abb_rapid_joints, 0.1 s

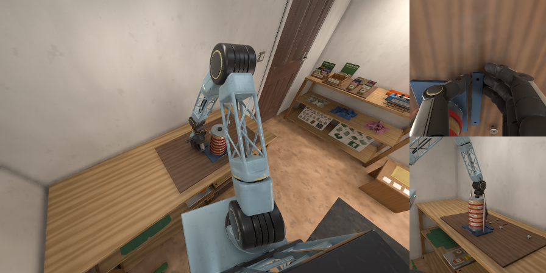R joints 7 43 13 114 -21 26 5, 650 35 36, 0 -1 -100, 96 29 -1, 27, tips 0 -26 176, 30 24 178, 0 24 178, -30 24 178. Torso joints 515. Head -17 48. Camera 16 180 885, 64 -20 -74, -29 -96 0
MoveAbsJ [6.9,42.8,12.8,114.2,-21.1,25.5,4.9], vmax, fine, tool0;
g_MoveTo 26.7;
Set_thumb [0.0,-26.3,175.8];
Set_index [30.3,23.8,178.3];
Set_middle [0.0,23.7,178.0];
Set_ring [-30.3,23.8,177.9];
Set_torso [514.9];
Set_head [-17.0,48.0];

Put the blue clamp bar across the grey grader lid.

MoveAbsJ [6.8,42.8,12.7,114.3,-21.2,25.3,5.0], vmax, fine, tool0;
g_MoveTo 26.0;
Set_thumb [0.0,-24.9,175.8];
Set_index [30.3,21.7,178.2];
Set_middle [0.0,22.3,178.0];
Set_ring [-30.3,22.3,177.9];
